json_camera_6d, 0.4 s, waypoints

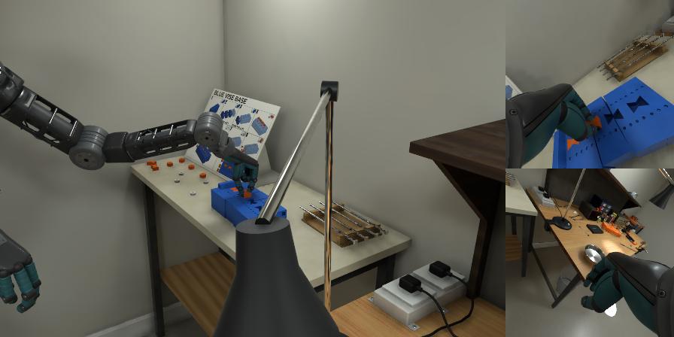R -392 218 767, 2 93 37, 90 14 -41, 18, tips 15 30 124, 23 63 126, 6 63 126, -10 41 66. L -21 64 1330, 0 94 35, -85 18 -49, 0, tips 15 -36 124, 17 -56 126, 6 -44 71, -10 -40 63. Base. Camera 595, 0 -94 -34
{"right": {"position": [-0.392, 0.218, 0.767], "rotation": [0.437, -0.340, 0.833, 0.899, 0.144, -0.413], "gripper": 0.018, "thumb": [0.015, 0.030, 0.124], "index": [0.023, 0.063, 0.126], "middle": [0.006, 0.063, 0.126], "ring": [-0.010, 0.041, 0.066]}, "left": {"position": [-0.021, 0.064, 1.330], "rotation": [0.524, 0.296, -0.799, -0.852, 0.179, -0.492], "gripper": 0.000, "thumb": [0.015, -0.036, 0.124], "index": [0.017, -0.056, 0.126], "middle": [0.006, -0.044, 0.071], "ring": [-0.010, -0.040, 0.063]}, "base": [0.000, 0.000, 0.000]}

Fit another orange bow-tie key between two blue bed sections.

{"right": {"position": [-0.392, 0.218, 0.767], "rotation": [0.437, -0.340, 0.833, 0.899, 0.144, -0.413], "gripper": 0.017, "thumb": [0.015, 0.031, 0.125], "index": [0.023, 0.063, 0.126], "middle": [0.006, 0.063, 0.126], "ring": [-0.010, 0.040, 0.066]}, "left": {"position": [-0.021, 0.062, 1.330], "rotation": [0.546, 0.297, -0.783, -0.838, 0.200, -0.508], "gripper": 0.000, "thumb": [0.018, -0.059, 0.115], "index": [0.020, -0.033, 0.116], "middle": [0.006, -0.044, 0.066], "ring": [-0.010, -0.041, 0.058]}, "base": [0.000, 0.000, 0.000]}
